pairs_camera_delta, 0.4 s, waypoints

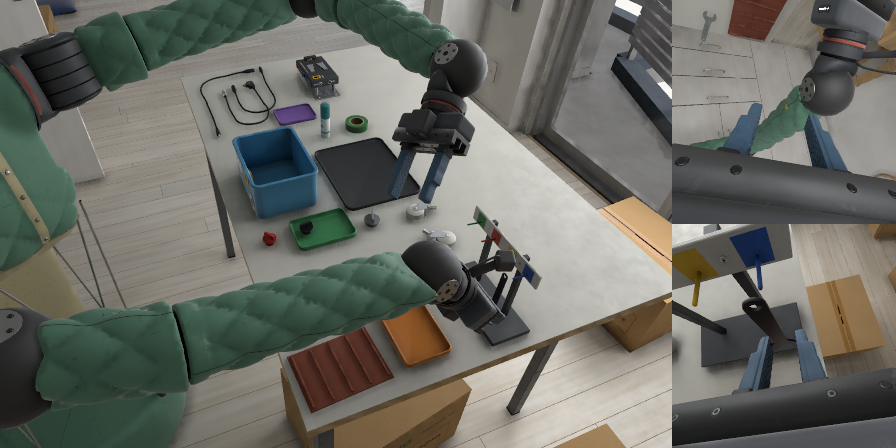R 257 141 838, 62 36 70, 37 65 -66, 27. L 111 -48 748, -37 92 -14, 67 16 -72, 50. Camera 767, 0 -72 -69

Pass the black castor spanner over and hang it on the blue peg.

R: position x=+9 y=+7 z=+11 rotation rx=+0.2 ry=+0.2 rz=+0.4 grip=-26 | L: position x=+0 y=+0 z=+0 rotation rx=+0.0 ry=+0.0 rz=+0.0
